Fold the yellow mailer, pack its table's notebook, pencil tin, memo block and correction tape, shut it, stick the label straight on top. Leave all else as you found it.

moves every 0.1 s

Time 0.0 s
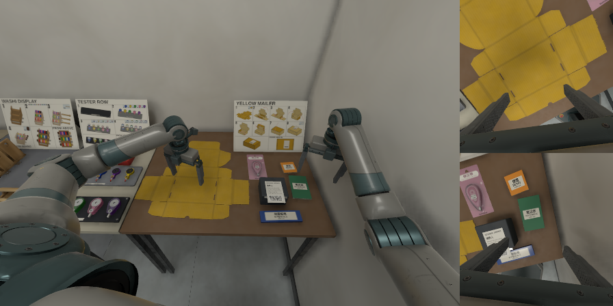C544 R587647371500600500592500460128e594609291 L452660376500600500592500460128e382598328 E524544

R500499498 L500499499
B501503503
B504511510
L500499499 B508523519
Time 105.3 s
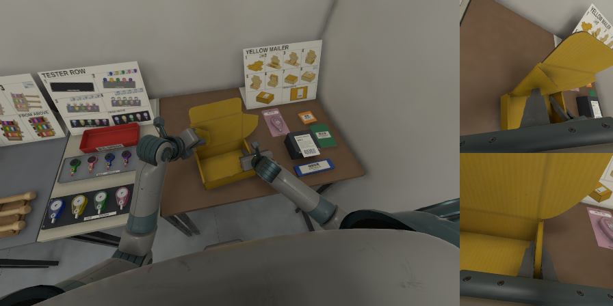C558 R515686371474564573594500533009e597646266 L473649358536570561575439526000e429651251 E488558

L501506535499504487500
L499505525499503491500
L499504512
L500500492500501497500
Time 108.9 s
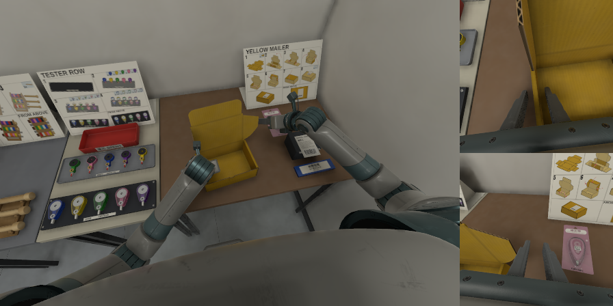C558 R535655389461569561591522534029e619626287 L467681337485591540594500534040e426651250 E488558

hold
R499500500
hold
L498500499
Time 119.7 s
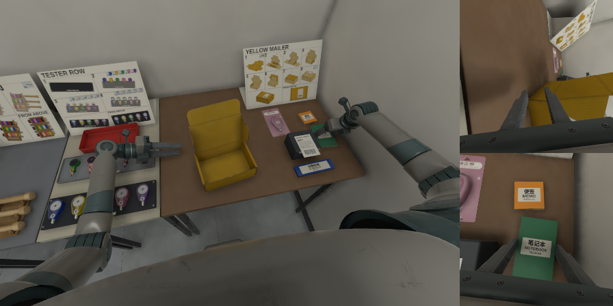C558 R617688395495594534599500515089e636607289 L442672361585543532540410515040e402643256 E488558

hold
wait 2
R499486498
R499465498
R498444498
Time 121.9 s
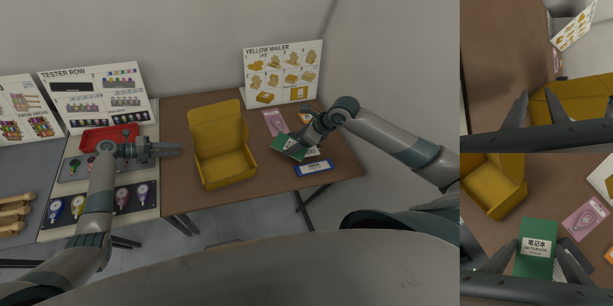C558 R559661358471594519552499585089e642600288 L442672361585543532540410515040e402642256 E488558

R443499457499475500500
R442499460499475500500
R440499464499475501500
R437499468500474501500
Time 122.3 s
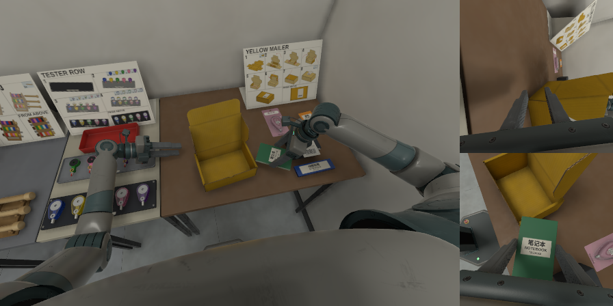C558 R541661346467594509528500596089e635607292 L443672361585543532540410515040e402642256 E488558

R435498471500474501500
R434498474500474500500
R433498476500475500500e445529532
R434499482500475500500
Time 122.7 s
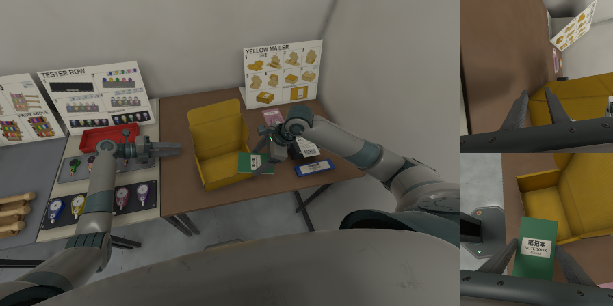C558 R521661338466594500500500600089e621616301 L443672361585543532540410515040e402643256 E488558

R435500491500475500500
R436502504500475500500
R437503517500475500500
R448503521500479501500
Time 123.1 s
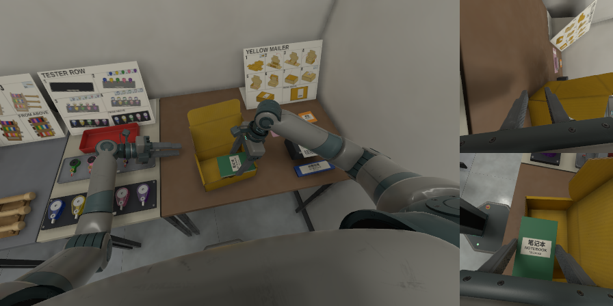C558 R501663340467594490473501596089e602621313 L443672361585543532540410515040e402643256 E488558

R466501516501486501500
hold
hold
hold
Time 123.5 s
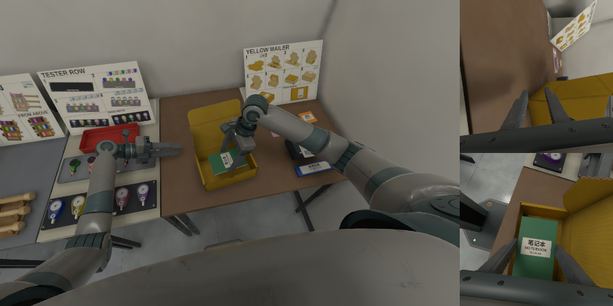C558 R495663342468594488465500594089e593621318 L443672361585543532540409515040e403643256 E488558

R500499499500500500500
hold
R500499500
R498506502
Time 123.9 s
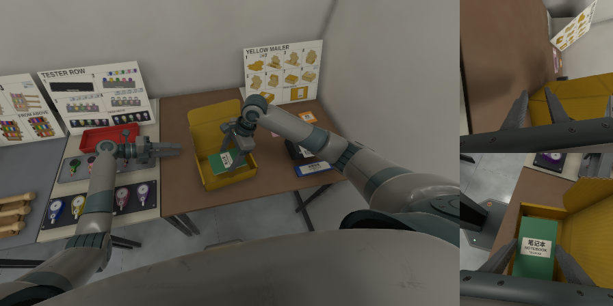C558 R495663342468594488465500594089e593621319 L443672361585543532540410515040e402643256 E488558

R494518507
R492531508
R494539507
R497543503
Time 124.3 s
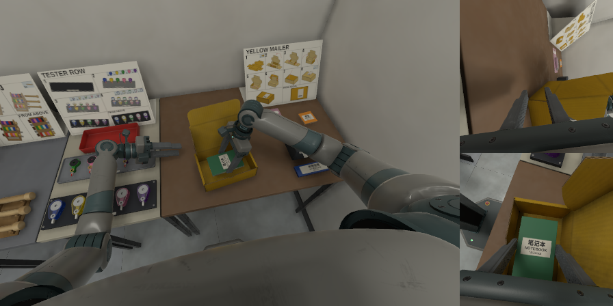C558 R493671345468594487465501594089e591623318 L443672361585543532540410515040e402643256 E488558

R499544501
R500539500
R501532499
R501521499
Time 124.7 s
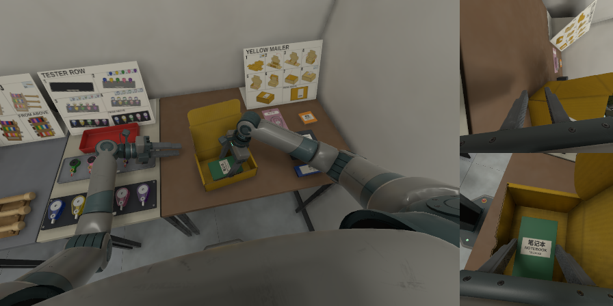C558 R493685345468594488465500594089e590626314 L443672361585543532540410515040e402643256 E488558

hold
R500505499
R500501499
hold
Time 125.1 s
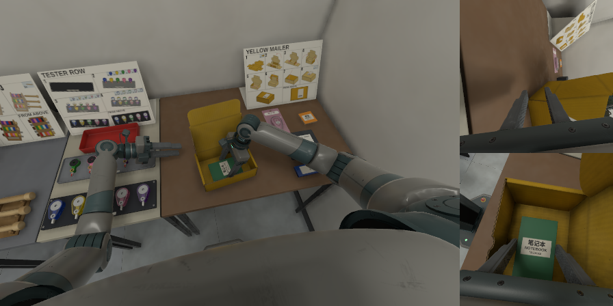C558 R493687345468594488465500594089e590627313 L443672361585543532540410515040e402643256 E488558

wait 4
R501499499
hold
hold
R501499499500500500515
hold
hold
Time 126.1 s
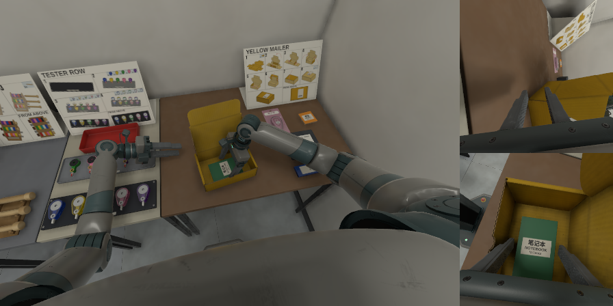C558 R493687345468594488465500594104e590627313 L443672361585543532540409515040e402643256 E488558

hold
R500488499
R500467499
R501447498
R503435496e504485516
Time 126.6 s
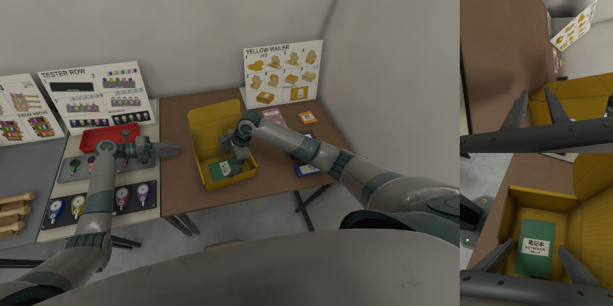C558 R493682345468594488465500594104e591625315 L443672361585543532540409515040e402643256 E488558

R511439487501500501500
R523452473503500501500
R538467466505500502500
R551479468506500502500
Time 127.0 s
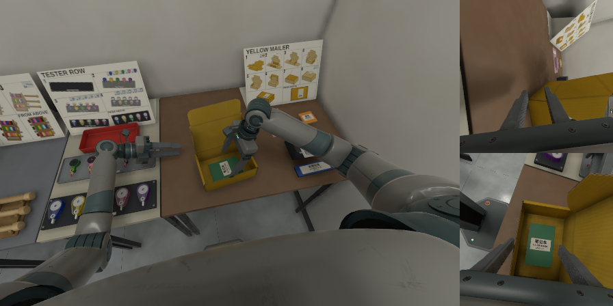C558 R497664341467594490465498594104e598621315 L443672361585542532540409515040e403643256 E488558

R560487481505500502500
R565493498504500502500
R566498511504500501500
R567500519503499501500
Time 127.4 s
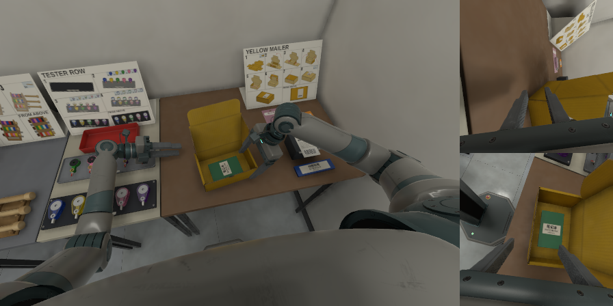C558 R515660336465593496466491594104e618615307 L443672361585543532540409515040e402643257 E488558

R567500521503499501500
R568500522503500501500
R557500518503500501500
R538499512
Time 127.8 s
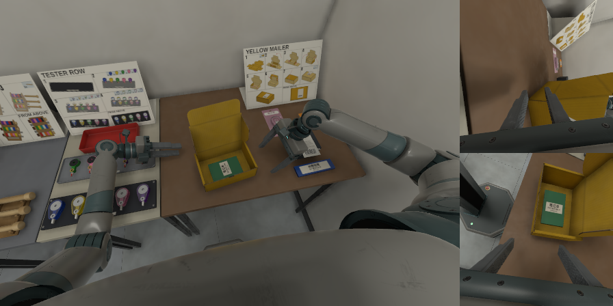C558 R536660343464593499465488593104e634603299 L443672361585543532540410515040e402642256 E488558

hold
hold
hold
hold
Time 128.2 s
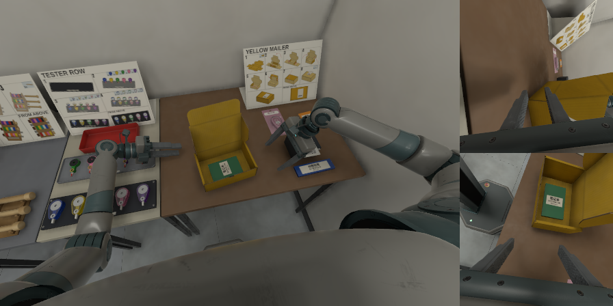C558 R542660346463593500465486593104e637600297 L443672361585543532540410515040e402642256 E488558

hold
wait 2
R499500498
hold
hold
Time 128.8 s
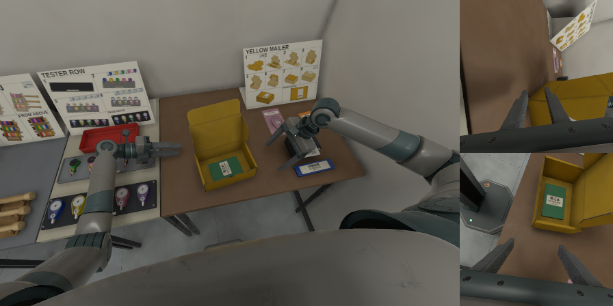C558 R542661345463593500465486593104e637600297 L443672361585543532540410515040e402643256 E488558

Re495510497
Re491520492
Re486530488
R499499499e482536485
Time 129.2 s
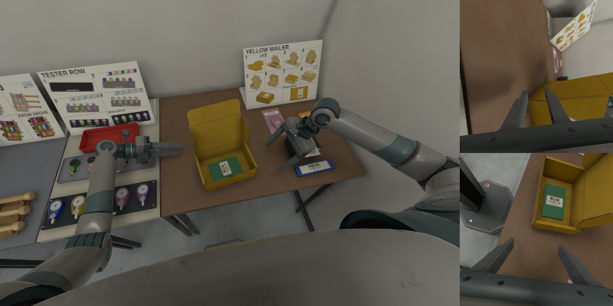C558 R542661345463593500465486593104e635604295 L443672361585543532540410515040e402642256 E488558

Re478539484
Re474540484
Re472541484
Re469541484
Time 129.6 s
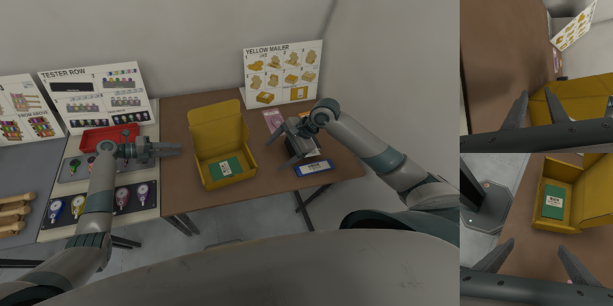C558 R542661345463593500465486593104e629616290 L443672361585543532540410515040e402642256 E488558

Re468538485
hold
hold
R501499499
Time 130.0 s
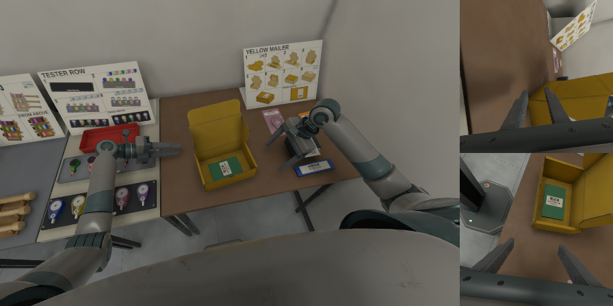C558 R542661345463593500465486593104e621625286 L443672361585543532540410515040e402643256 E488558

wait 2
R500499499
hold
R503499499500500500464e499502499
R521500500499501499500e510495495
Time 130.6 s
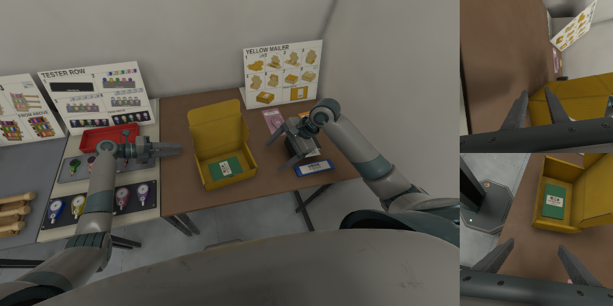C558 R543661345463593500465486593089e621625286 L443672361585543532540410515040e402642256 E488558

R543500502498502497500e522486489
R561500504498503496500e532476486
R569500504497504495500e535472484
R572500504497504495500e535470484
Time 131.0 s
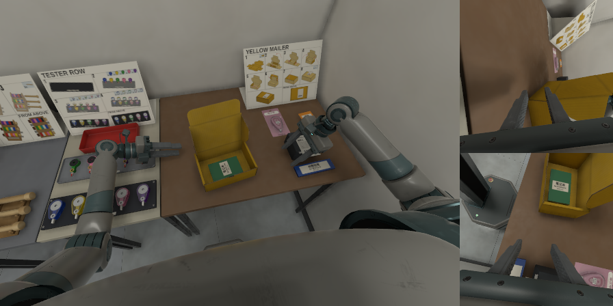C558 R558661347466594499467489594068e629620281 L443672361585543532540410515040e402643256 E488558

R572500504497504495500e532470485
R572500504497503495500e530471486
R572499504497503495500
R572499504497504495500
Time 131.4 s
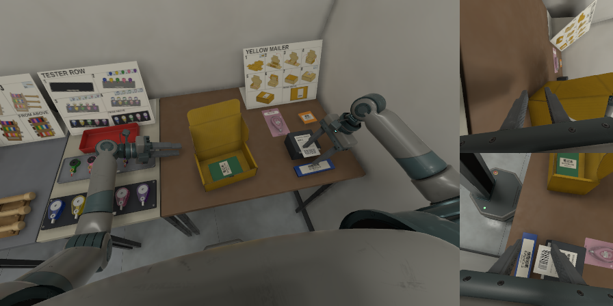C558 R580661349471596497471494595068e639611276 L442672361585543532540410515040e402643256 E488558

R571501504497504495500
R563510503497504495500
R552522502497503496500
R530536500e496507496
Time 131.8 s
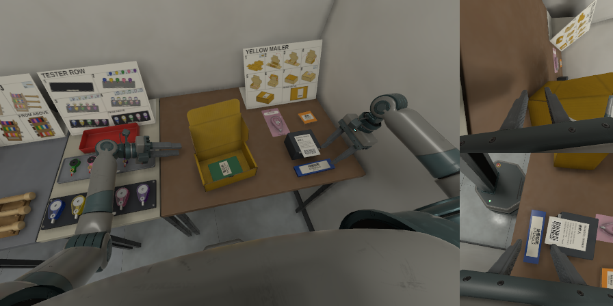C558 R600664350475597494474499597068e645603273 L442672361585543532540410515040e402643257 E488558

R511546498e488519496
R495553496e482527496
R489553495e481528497
R490544496
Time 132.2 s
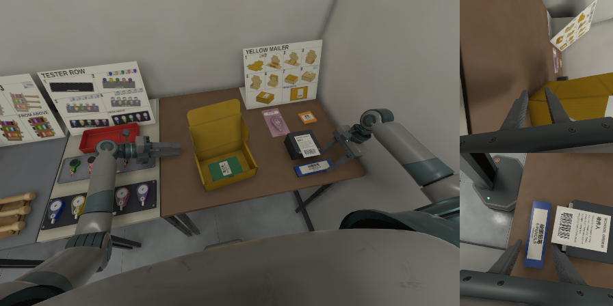C558 R602682349476597493475500597068e641609272 L442672361585543532540410515040e402642256 E488558

R494532497
R497521497
hold
hold
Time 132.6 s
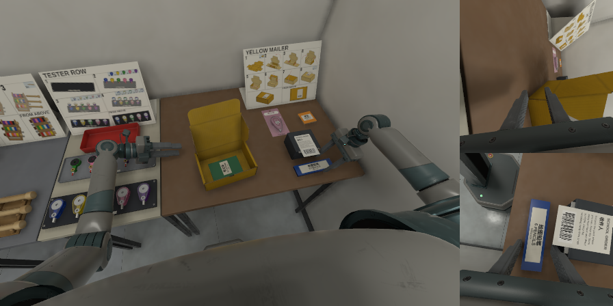C558 R602684352474597499476494597067e641612272 L443672363585542532540409514040e403643259 E488558

hold
hold
hold
R502506494492499497493
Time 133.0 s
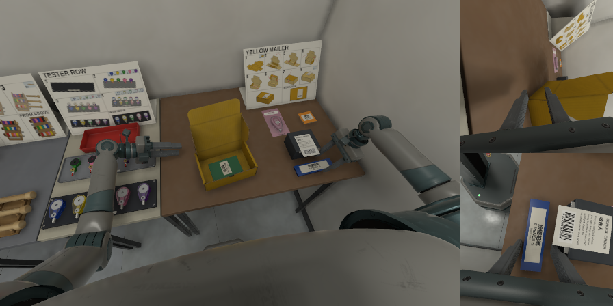C558 R602684352474596501476493597067e641612270 L443672363585542532540409514040e403643259 E488558

R506497495492500497500
R509493496
R510485500
R505495496
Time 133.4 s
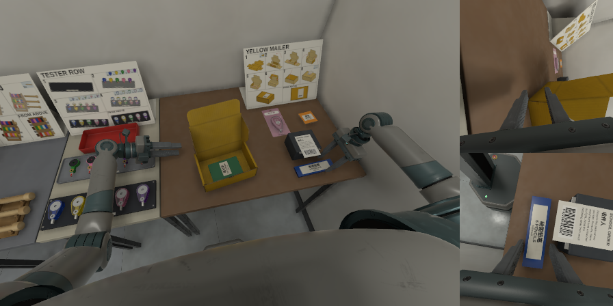C558 R604683350476597495476499597060e641610270 L442672361585543531540410515040e402642256 E488558

R500506496
R497513498
R496516499
R496513499
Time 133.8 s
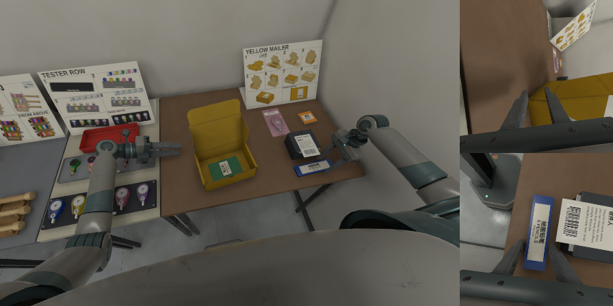C558 R604687350476597494476500597060e640612271 L442672361585543532540410515040e402642257 E488558

hold
hold
hold
hold
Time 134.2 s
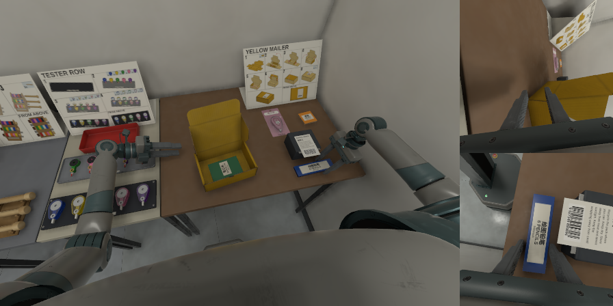C558 R603688349476597494476500597060e639612271 L442672361585543532540410515040e402643257 E488558

hold
hold
hold
R499498500
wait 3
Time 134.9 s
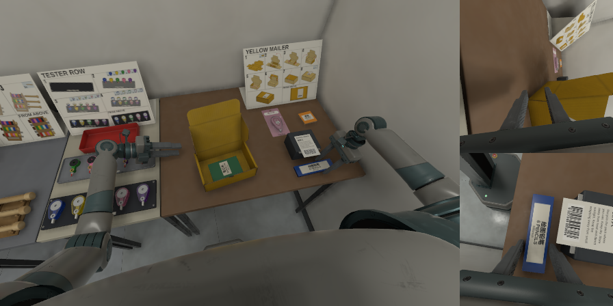C558 R603688350476597494476500597060e639613271 L442672361585543532540410515040e402642257 E488558

hold
R500499499500500500494
hold
hold
R499499499500500500494
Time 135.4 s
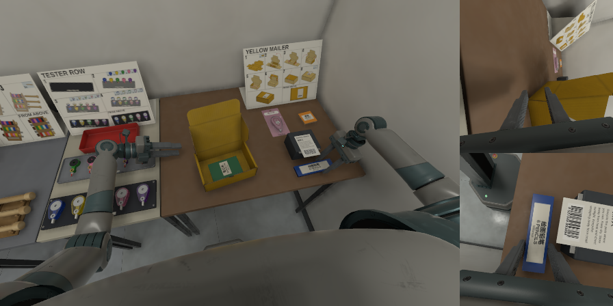C558 R603688350476597494476500597054e639612271 L442672361585543532540410515040e402642257 E488558

hold
R499499499500500500494
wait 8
R501487494
R503467486501500500500e514485489
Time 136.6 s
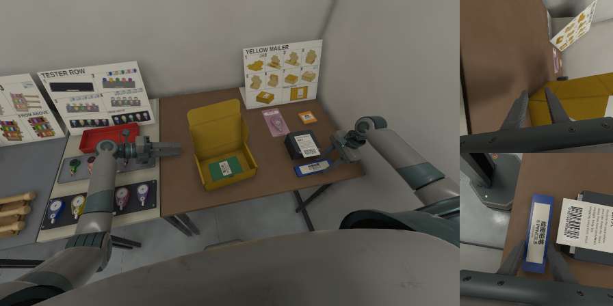C558 R603688350476597494476500597051e639612271 L442672361585543532540410515040e402642256 E488558

R495450478501499500500e519479484
R477445473502497500500
R456451474502496501500
R440461482502496501500
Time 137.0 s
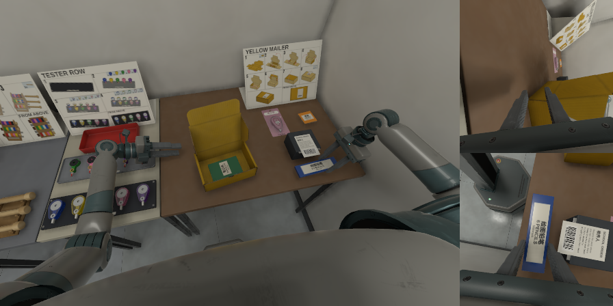C558 R596671342477597496474497596051e645606266 L442672361585543532540410515040e402643257 E488558

R431471492502496501500
R426479501502496502500e474525530
R424484507502496502500e466532536
R422487510503496502500e459535540
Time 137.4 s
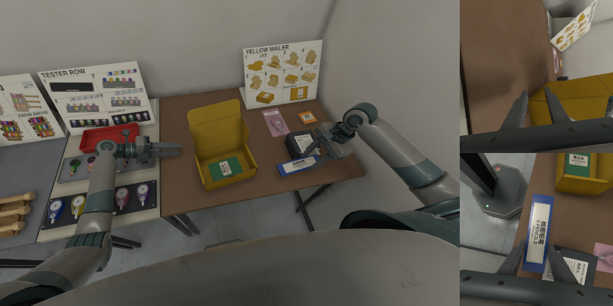C558 R574665342476597497470495595051e639612273 L442672361585543532540410515040e402642257 E488558

R422488511503496502500e456532543
R421489509504496501500e460521546
R421490504503497501500e460517545
R421492497502498501500e463510544
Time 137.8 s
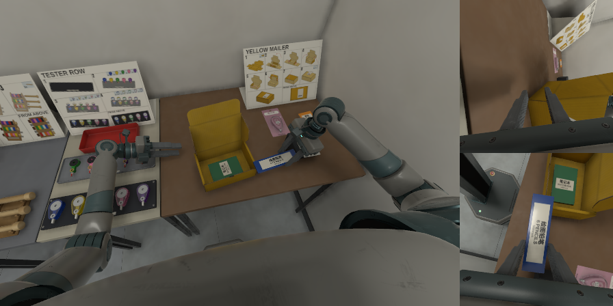C558 R550662345476597499466492594051e627620286 L443672361585543532540410515040e402643256 E488558

R422494490e460513540
R423496484e460510538
R424498484e453512538
R424499490498499500500e449507544
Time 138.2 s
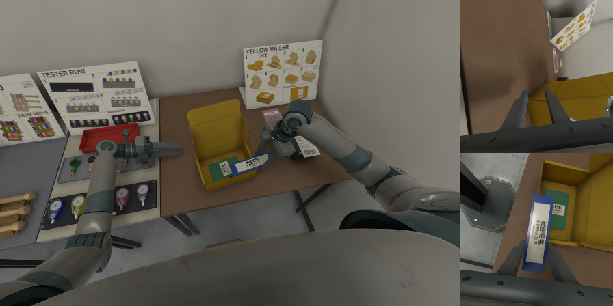C558 R526662341475597500466492594051e614624299 L443672361585543532540410515040e402642256 E488558

R425502501496499499500e441504548
R428503515493500498500e438494555
R441503520493500498500e446491547
R463501516495500499500
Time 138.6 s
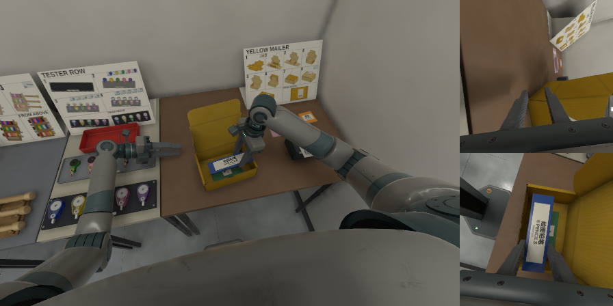C558 R505663344478597493465499594051e596624314 L443672361585543532540410515040e403643256 E488558

R482500508
hold
hold
hold
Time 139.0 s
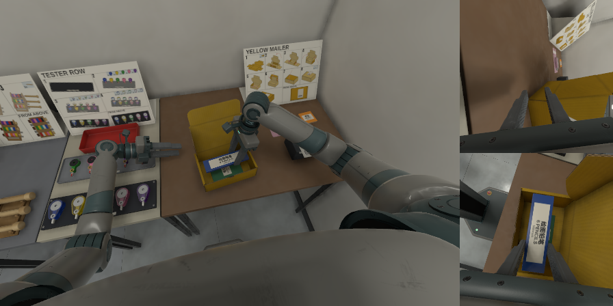C558 R502663346477597492465500594051e591623317 L443672361585543532540410515040e402643256 E488558

hold
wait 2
R501499499
hold
hold
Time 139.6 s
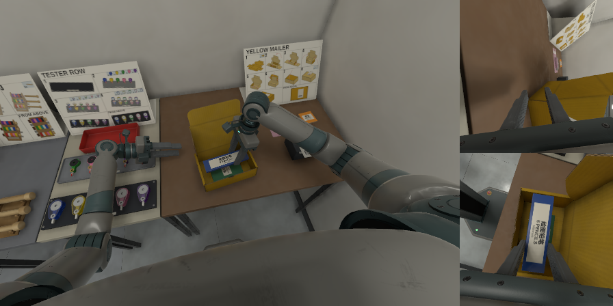C558 R502663346477597492465500594051e592623317 L443672361585543532540409515040e402643256 E488558

R498517503
R496535507
R496550506
R498554504
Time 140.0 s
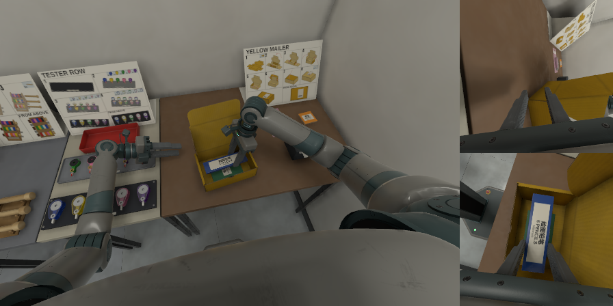C558 R502671347477597491465501594051e591625316 L443672361585543532540410515040e402643256 E488558

R499545501
R500533500
R500518499
hold
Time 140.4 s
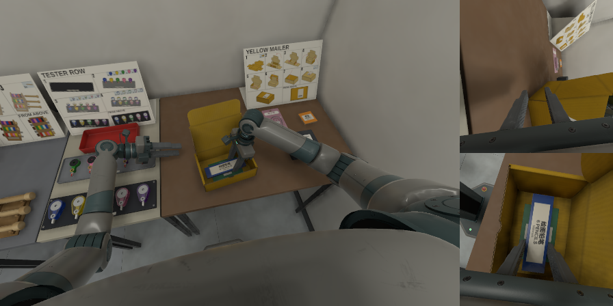C558 R501684348477597491465500594051e590628312 L443672361585543532540410515040e402643256 E488558

hold
hold
R501500499
hold
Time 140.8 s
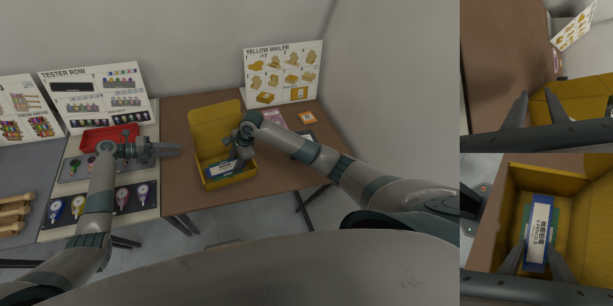C558 R501685348477597492465500594051e590628312 L443672361585543532540409515040e402643256 E488558

R501500499500500500515
hold
hold
R500499499
R500495499
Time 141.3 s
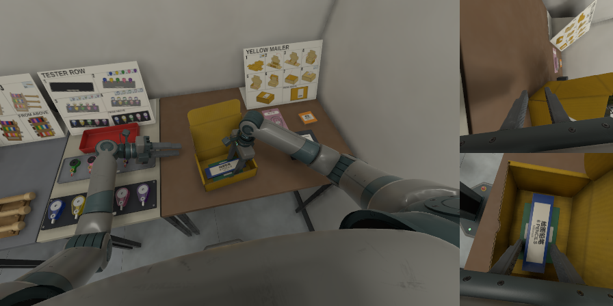C558 R501685348477597492465500594066e590628312 L443672361585543532540410515040e402643256 E488558

R500476499
R500454498500501500500
R502440490500503500500
R506440479500506500500
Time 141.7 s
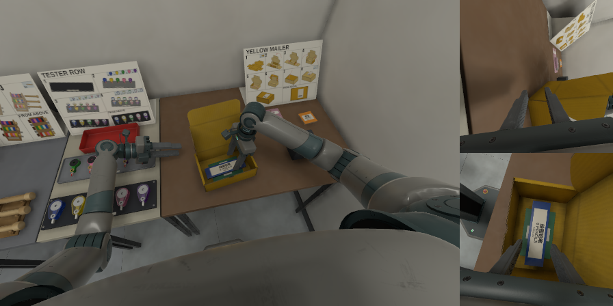C558 R501672347477597492467500594066e591625314 L443672361585543532540409515040e402643256 E488558

R513453463500512501500
R522467455500517501500e532496486
R538481465500521501500e547492478
R553491484500523501500
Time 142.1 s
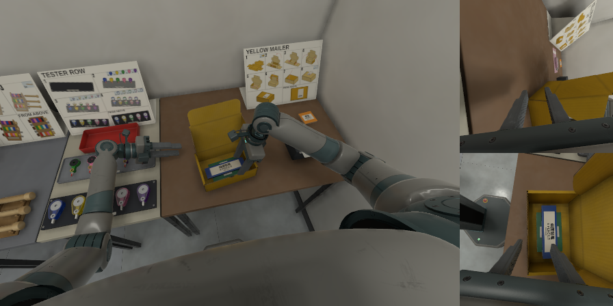C558 R507662336475597497481498598066e600624312 L443672361585542532540409515040e403643256 E488558

R565497504500523501500
R570501516500522502500
R571501524500522502500
R570501528501522501500
